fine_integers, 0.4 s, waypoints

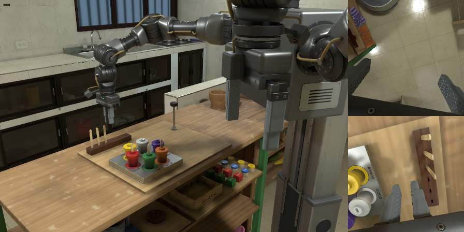R 529 -517 168, 1 1 -100, 51 -86 0, 17. L 381 424 490, 0 0 -100, 0 100 0, 110. Base. Camera 618 836 677, -26 -90 -35, -96 27 0
52945,-51659,16757,-30238,-8338,-111,1703,38054,42355,49011,0,-31415,10,11000,0,0,0

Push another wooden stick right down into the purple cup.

54761,-56794,15349,-30336,-8360,-41,1703,38077,42304,49025,-2,-31410,0,11000,25,-2,-1
